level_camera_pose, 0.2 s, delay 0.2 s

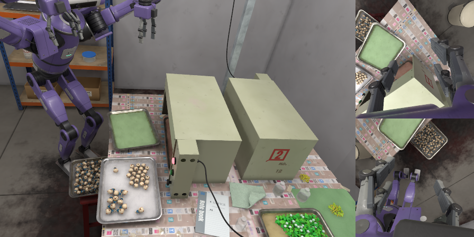R -412 458 1060, 21 98 2, -68 16 -71, 88. L -106 515 1328, 5 100 1, 36 -3 93, 73. Camera 941, 8 61 79, 99 -13 0
R397615515521598502432516429088 L474629582505600501536497593073

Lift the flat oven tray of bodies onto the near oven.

R401629508543590505429538441030 L480646570510599501509498600023
